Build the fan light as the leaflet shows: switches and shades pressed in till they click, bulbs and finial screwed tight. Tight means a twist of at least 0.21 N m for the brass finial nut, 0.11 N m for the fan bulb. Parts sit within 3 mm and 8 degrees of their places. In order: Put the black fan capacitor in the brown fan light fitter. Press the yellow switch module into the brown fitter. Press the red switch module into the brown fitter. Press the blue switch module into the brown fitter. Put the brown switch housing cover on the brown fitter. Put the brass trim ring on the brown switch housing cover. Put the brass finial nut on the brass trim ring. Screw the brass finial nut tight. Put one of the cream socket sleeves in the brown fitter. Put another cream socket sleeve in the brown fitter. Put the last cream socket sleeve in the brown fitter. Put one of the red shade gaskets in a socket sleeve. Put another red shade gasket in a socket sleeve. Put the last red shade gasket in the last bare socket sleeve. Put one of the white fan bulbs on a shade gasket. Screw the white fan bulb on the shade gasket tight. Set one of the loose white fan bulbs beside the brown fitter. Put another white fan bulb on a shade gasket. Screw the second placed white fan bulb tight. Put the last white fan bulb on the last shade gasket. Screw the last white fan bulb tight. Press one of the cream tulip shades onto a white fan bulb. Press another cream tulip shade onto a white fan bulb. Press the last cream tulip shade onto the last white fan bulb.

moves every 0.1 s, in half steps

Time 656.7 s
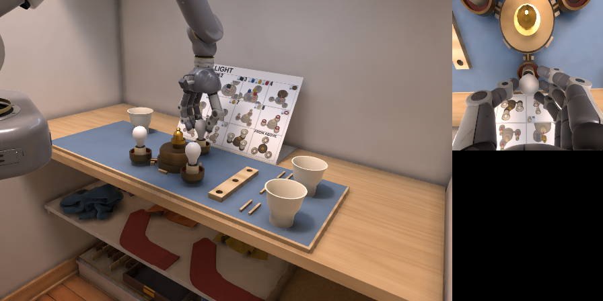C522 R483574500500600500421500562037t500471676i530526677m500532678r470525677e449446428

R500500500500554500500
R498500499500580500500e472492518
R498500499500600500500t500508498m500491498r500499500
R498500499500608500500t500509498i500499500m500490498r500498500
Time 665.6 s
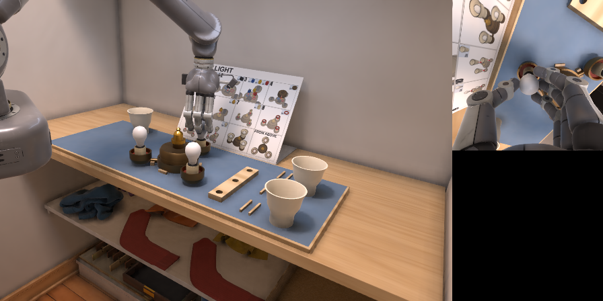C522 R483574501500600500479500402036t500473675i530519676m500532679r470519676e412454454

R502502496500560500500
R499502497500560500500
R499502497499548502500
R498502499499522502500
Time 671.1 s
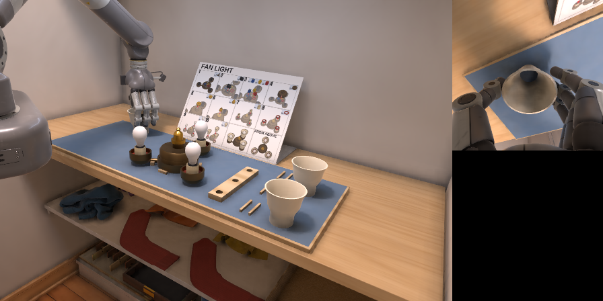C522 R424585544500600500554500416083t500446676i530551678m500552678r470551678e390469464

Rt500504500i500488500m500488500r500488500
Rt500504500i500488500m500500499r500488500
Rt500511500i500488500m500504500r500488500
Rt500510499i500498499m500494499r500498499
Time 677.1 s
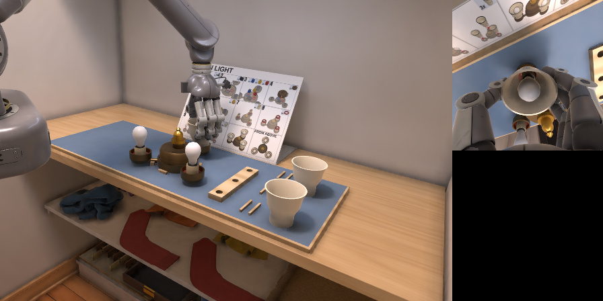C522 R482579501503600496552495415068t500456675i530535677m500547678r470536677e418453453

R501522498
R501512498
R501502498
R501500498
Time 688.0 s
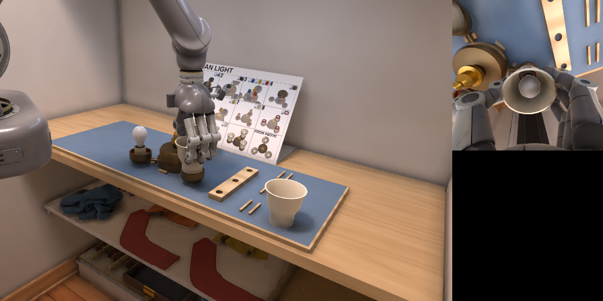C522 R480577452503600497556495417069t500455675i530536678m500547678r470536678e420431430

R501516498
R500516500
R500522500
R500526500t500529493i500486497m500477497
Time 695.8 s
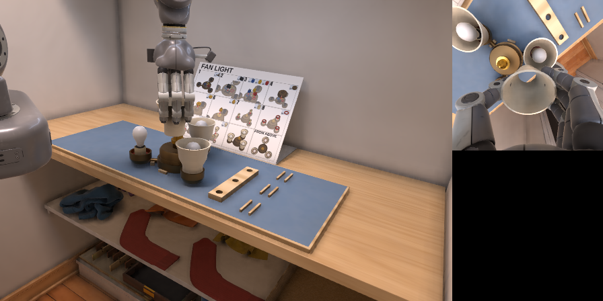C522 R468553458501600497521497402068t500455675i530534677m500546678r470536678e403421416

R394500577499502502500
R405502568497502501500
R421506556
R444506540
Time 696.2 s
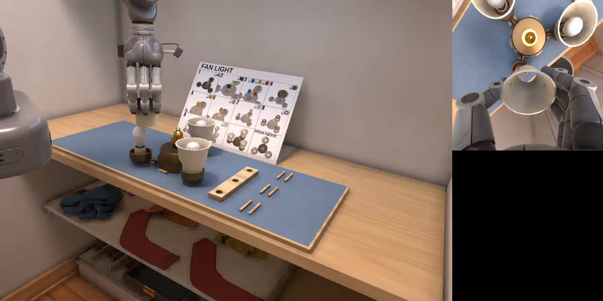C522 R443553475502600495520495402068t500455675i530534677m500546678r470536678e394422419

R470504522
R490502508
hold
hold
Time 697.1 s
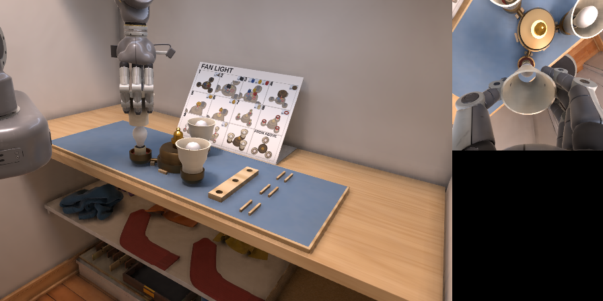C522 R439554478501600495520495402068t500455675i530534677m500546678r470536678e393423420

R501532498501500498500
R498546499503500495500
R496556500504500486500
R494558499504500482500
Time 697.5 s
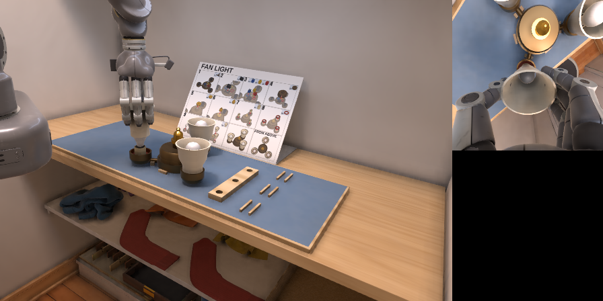C522 R439564478506600496520495402068t500455675i530534677m500546678r470536678e391426426

R492550498505500485500
R495540497502500490500
R499526497503500495500
R498518499
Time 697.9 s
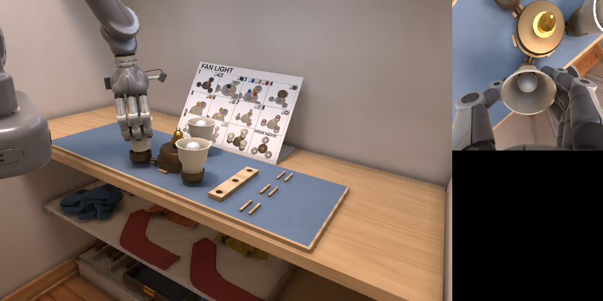C522 R438574478514599498519496402068t500455675i530534677m500546678r470536678e387429431

R498510499
R498506499
R496504500499500502500
R494502499
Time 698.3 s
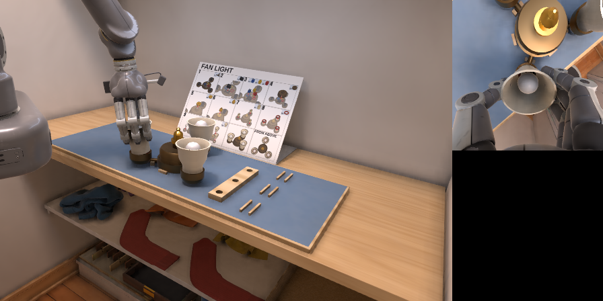C522 R438576477514599499519496402068t500455675i530534677m500546678r470536678e387430432

R500502500498500508500
R506504501498500514500
R513506501497500516500
R513504501497500516500
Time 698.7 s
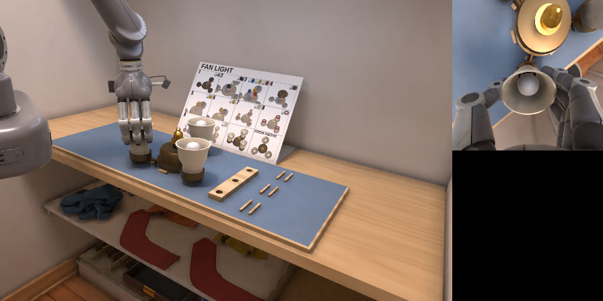C522 R439577478506600497520496402068t500455675i530534677m500546678r470536678e393431433

R508502502499500513500
hold
hold
hold
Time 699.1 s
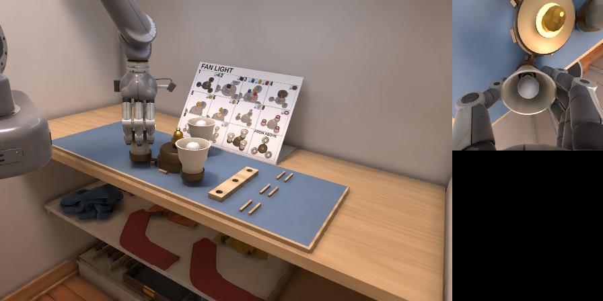C522 R440577478500600496520496402068t500455675i530534677m500546678r470536678e397432434

hold
hold
R501498498
hold
R503500499
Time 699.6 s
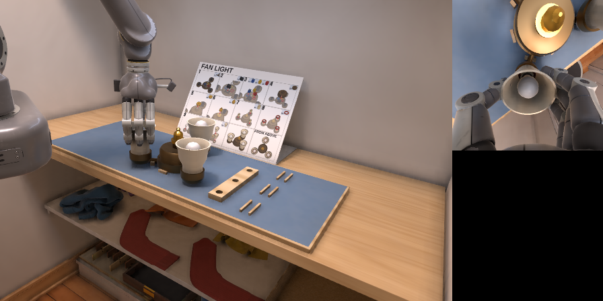C522 R440577478500600496520496402068t500455675i530534677m500546678r470536678e397431434

hold
hold
hold
R500504500
R500510500
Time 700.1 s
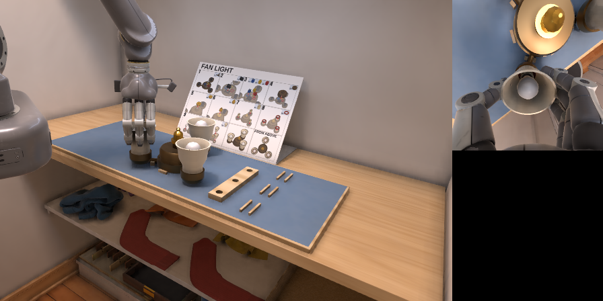C522 R440577478500600496520496402068t500455675i530534677m500546678r470536678e397432435

R500514500
R501516498
R501522498
R499526497498500499500t500529493i500489497m500477496r500486497
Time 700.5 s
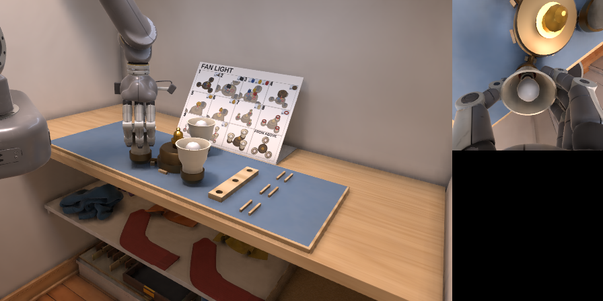C522 R440579478500600496520496402067t500455675i530533677m500545678r470535677e398433436

R501524498
R501520498
R502510496
R502500496
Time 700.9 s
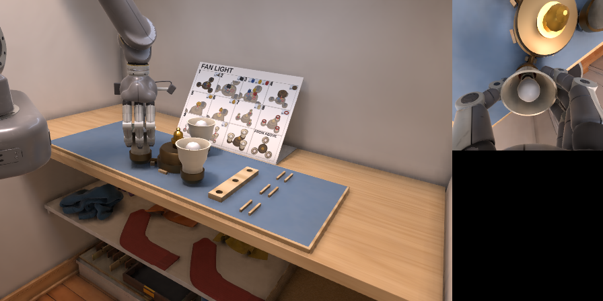C522 R440579478501600496520496402067t500455675i530533677m500546678r470535677e397433436

R502498496
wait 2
R501498498t500515498i500494499m500488499r500493499
R501496498t500501500i500499500m500499500r500499500
Rt500499500i500501500m500501500r500501500
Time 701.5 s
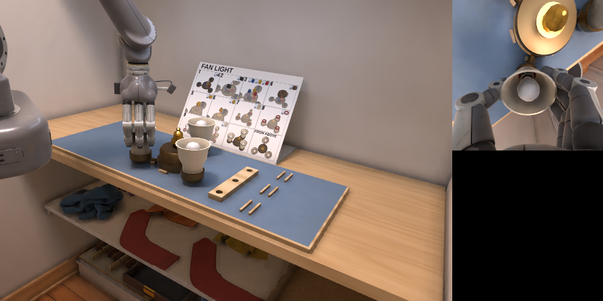C522 R440579478500600496520496402070t500453675i530534677m500547679r470536678e397433436

R501496498t500498500i500503500m500503500r500503500
R501494498t500497500i500504500m500504500r500504500
R501492498t500493500i500513500m500508500r500513500
R500490500t500483500i500522501m500515500r500521500
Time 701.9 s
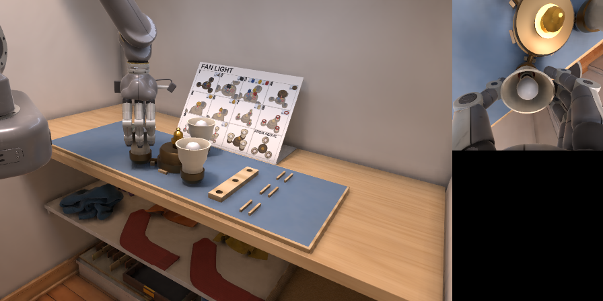C522 R440577478501600495520495402082t500448676i530543677m500553679r470544678e397432435

R500484500t500479500i500522501r500520500
R500464500t500489500m500507499r500513500
R497446501t500498500m500501499
R492444503500496500500
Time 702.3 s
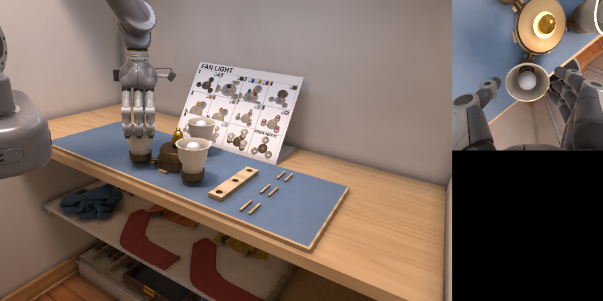C522 R439568478501600496520496402104t500434676i530561678m500562678r470561678e395428430

R481454509500492500500
R450470523502480501500
R417482537502466501500t500501500
R389478550502456501500
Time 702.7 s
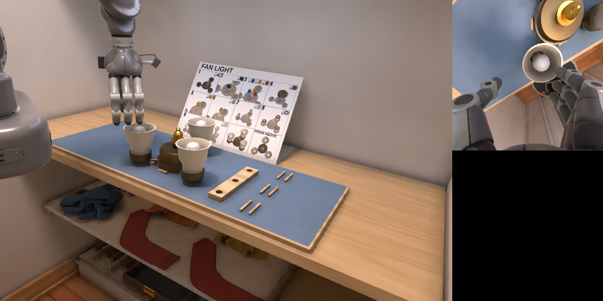C522 R426562484501600497539497408102t500436676i530561678m500562678r470561678e391425423

R374468559504450502500
R383460554504452502500
R404458542502462501500
R439470527501476503500
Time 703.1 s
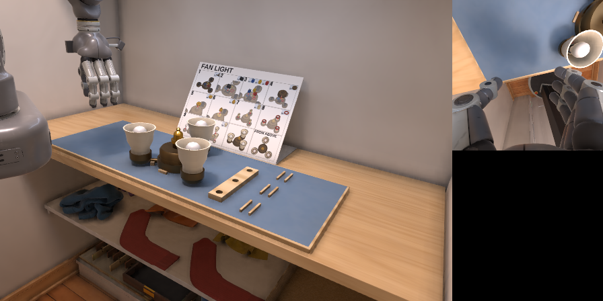C522 R402553495501600500567499426102t500436676i530561678m500561678r470561678e385423419

R472484513501488503500
R491494505
hold
hold
hold
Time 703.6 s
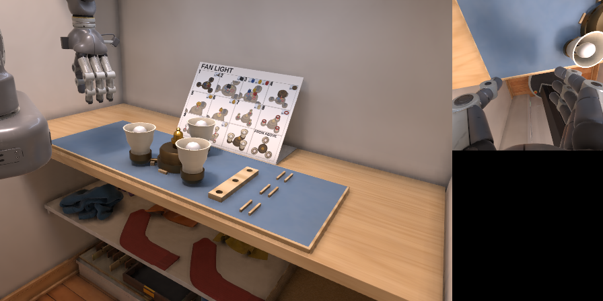C522 R399552496500600500569500428102t500436676i530561678m500561678r470561678e385423418

hold
hold
hold
hold
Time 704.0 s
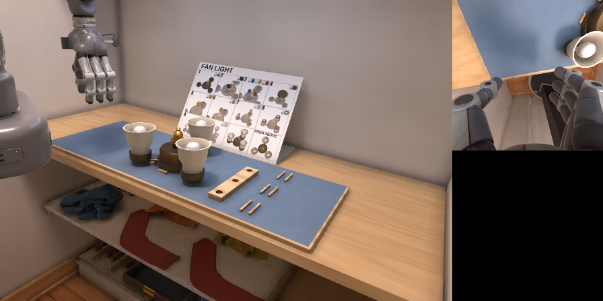C522 R400552496500600500569500428102t500436676i530561678m500561678r470561678e385423418

hold
hold
hold
hold
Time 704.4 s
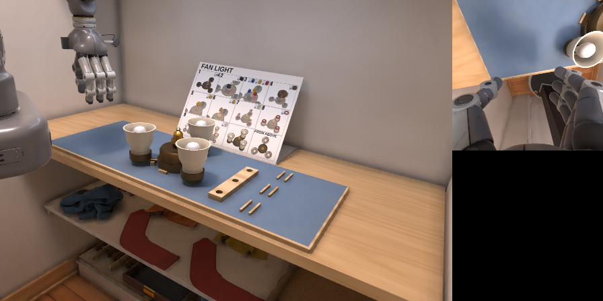C522 R400552496500600500569500428102t500436676i530561678m500561678r470561678e385423418

done
